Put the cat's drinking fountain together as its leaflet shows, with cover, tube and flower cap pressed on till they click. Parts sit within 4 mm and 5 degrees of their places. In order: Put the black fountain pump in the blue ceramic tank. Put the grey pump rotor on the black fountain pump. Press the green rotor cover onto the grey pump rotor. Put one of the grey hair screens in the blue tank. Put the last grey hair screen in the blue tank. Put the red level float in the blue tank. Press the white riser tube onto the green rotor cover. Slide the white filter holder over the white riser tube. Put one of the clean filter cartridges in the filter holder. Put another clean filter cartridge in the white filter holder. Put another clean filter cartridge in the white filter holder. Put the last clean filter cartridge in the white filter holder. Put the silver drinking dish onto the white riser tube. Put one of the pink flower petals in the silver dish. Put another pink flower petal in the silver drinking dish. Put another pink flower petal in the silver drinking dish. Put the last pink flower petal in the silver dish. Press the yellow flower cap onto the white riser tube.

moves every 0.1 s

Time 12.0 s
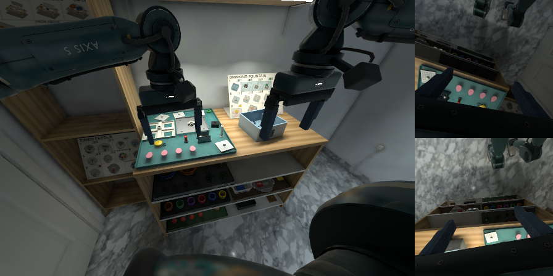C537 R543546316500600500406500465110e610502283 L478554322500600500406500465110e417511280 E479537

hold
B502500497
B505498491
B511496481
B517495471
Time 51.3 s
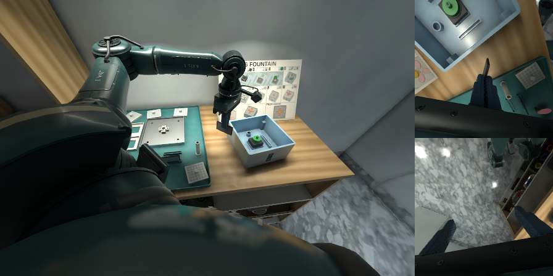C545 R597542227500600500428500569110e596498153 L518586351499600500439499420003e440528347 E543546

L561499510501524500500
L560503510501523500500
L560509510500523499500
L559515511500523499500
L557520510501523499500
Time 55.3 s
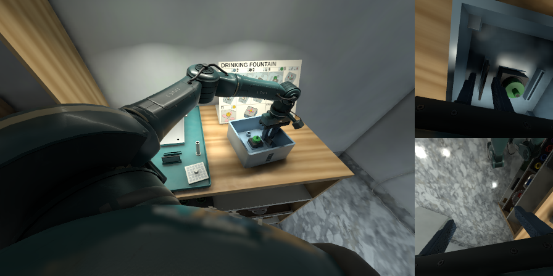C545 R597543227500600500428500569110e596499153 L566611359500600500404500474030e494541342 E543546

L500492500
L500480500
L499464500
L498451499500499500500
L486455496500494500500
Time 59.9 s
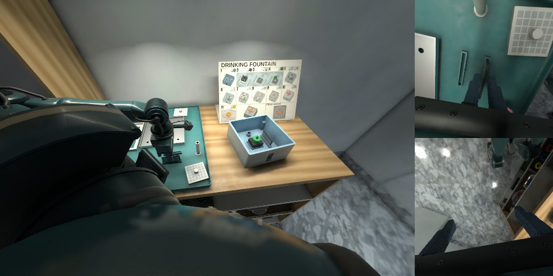C545 R597543227500600500428500569110e596498153 L462611331500600499513499401011e392542310 E543546

hold
hold
hold
L500493500
L500481500
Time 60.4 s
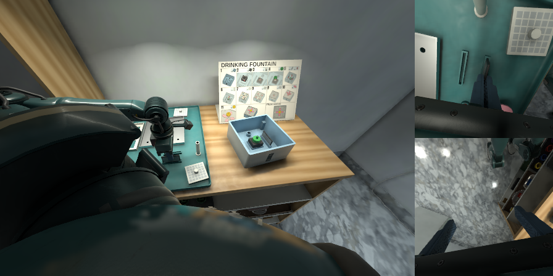C545 R597543227500600500428500569110e596498153 L462609331500600499513499401003e392542309 E543546

L509470502500505500500
L525463507500513500500
L541463511500521500500
L550467513500526500500
L555475514500530500500
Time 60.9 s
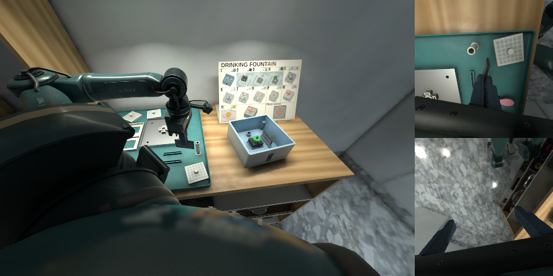C545 R597543227500600500428500569110e596498153 L480591336499600500480500402003e403539325 E543546

L558484515500531500500e555479546
L560492516500532500500e560480540
L561495517501532499500e561482532
L562498516501532499500e560486525
L561498516501532499500e560490519
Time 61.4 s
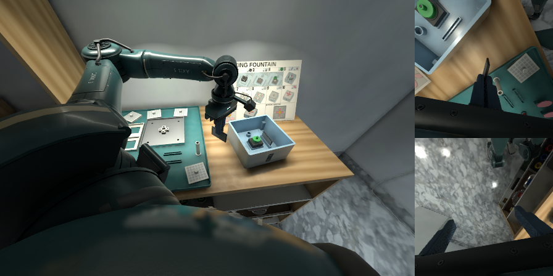C545 R597543227500600500428500569110e596498153 L513587344499600501429500430003e435529346 E543546

L560500516500532499500e559493513
L561503517500532499500
L552517515501528499500
L537536511501520499500
L520545507501512499500
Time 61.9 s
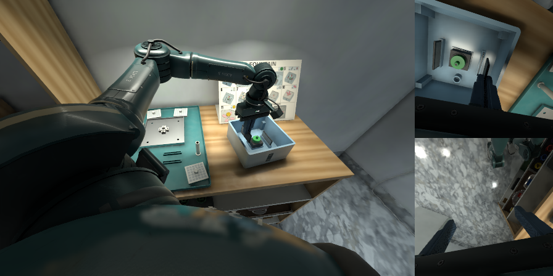C545 R597543227500600500428500569110e596499153 L539596351499600501404500471003e463530350 E543546

L508539504
L502526502
L499512501500500500500
hold
hold
hold
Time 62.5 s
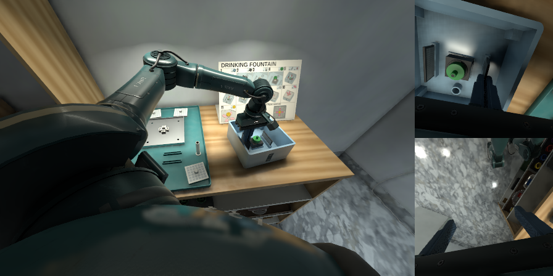C545 R597543227500600500428500569110e596499153 L540605351500600501404500473003e466535350 E543546

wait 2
L500501500
L500503500
L500505500
L500505500
L500505500
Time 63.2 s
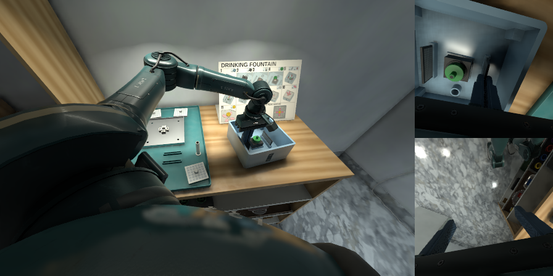C545 R597543227500600500428500569110e596499153 L540607351500600501404500473003e466536350 E543546

L500505500
L500505500
L500505500
L500506500
L500505500
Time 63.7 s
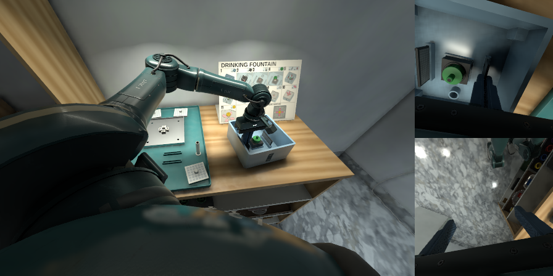C545 R597543227500600500428500569110e596499153 L540610351500600501404500473003e466537350 E543546

L500503500500500499500
hold
hold
hold
L500501500500500500529
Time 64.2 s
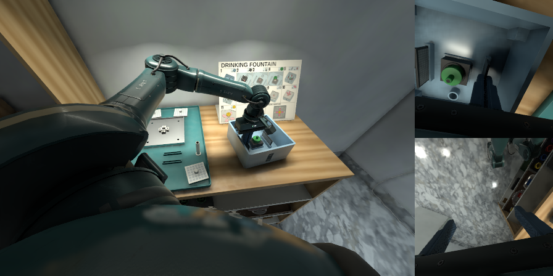C545 R597543227500600500428500569110e596499153 L540610351500600501404501473003e466537350 E543546

hold
hold
hold
hold
hold
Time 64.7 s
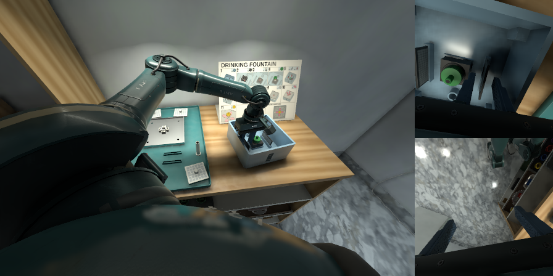C545 R597543227500600500428500569110e596499153 L540611351500600501404501473032e466538350 E543546

L500493500
L500480500
L500466500e496483500
L500455500e497478499
L490457500500498500500
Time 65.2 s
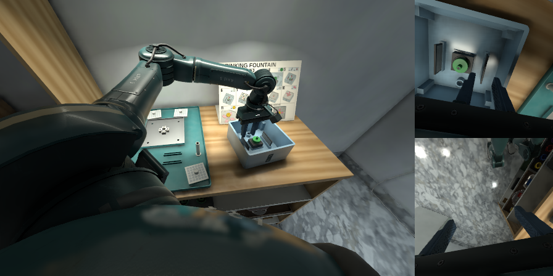C545 R597543227500600500428500569110e596498153 L539595351501600501404501473032e465531350 E543546

L470472498500496501500
L454487498499493500500
L447499497499493500500
L446504497500493501500
L446506496500492501500
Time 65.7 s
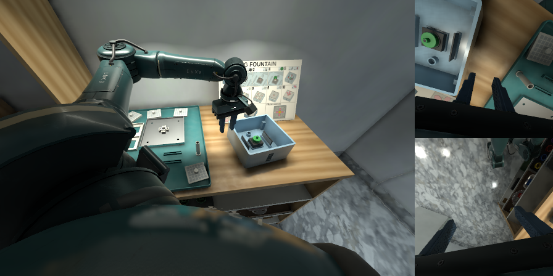C545 R597543227500600500428500569110e596498153 L514591350500600501408501462032e442530348 E543546

L447505494499492501500
L447505493499492500500
L447505493500493500500
L447505492500493501500
L447505492499492501500
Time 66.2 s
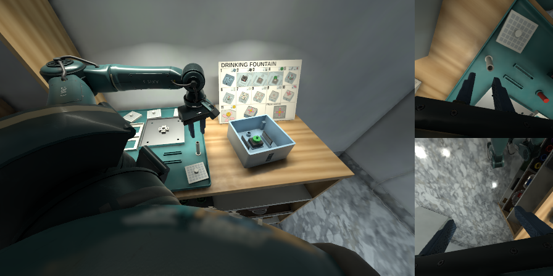C545 R597543227500600500428500569110e596499153 L486593346500600501414501449032e414536335 E543546

L447505491499492501500
L447505490500493501500
L448504488500493501500e461517450
L448504488499492500500
L449505487499492500500
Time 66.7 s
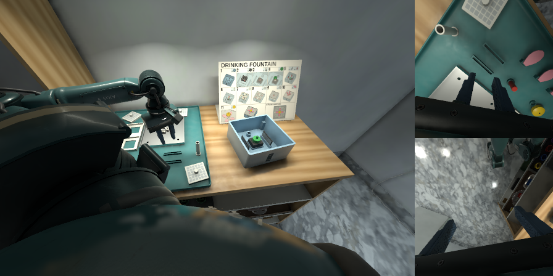C545 R597543227500600500428500569110e596499153 L458596341501600500422500437032e392544310 E543546

L448506486500493501500
L449507486500493501500e482508441
L458511488500494501500e489507451
L472516492500496501500e495505468
L485515496500498500500
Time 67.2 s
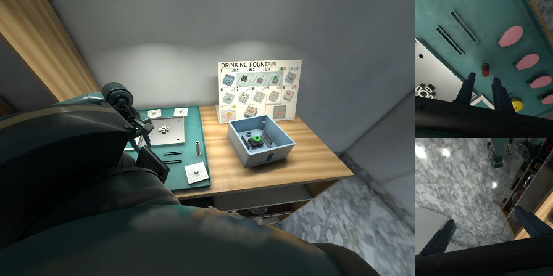C545 R597543227500600500428500569110e596499153 L437602335500600500429500430032e384548283 E543546

L494508499500499500500
hold
hold
hold
hold
L501509499
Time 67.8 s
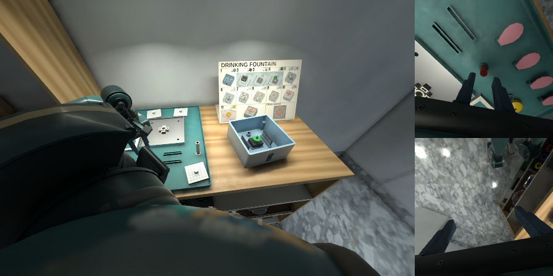C545 R597543227500600500428500569110e596499153 L436603335500600500429500430032e383548281 E543546

L502518499
L502522499
L501519500
L500511500e501503501
hold
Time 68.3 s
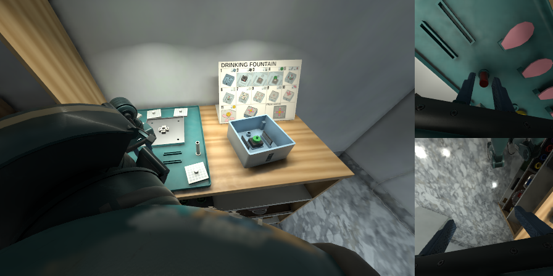C545 R597543227500600500428500569110e596498153 L437612334500600500429500430032e383548282 E543546

hold
L500500500
L500500500500500500468
hold
hold
hold
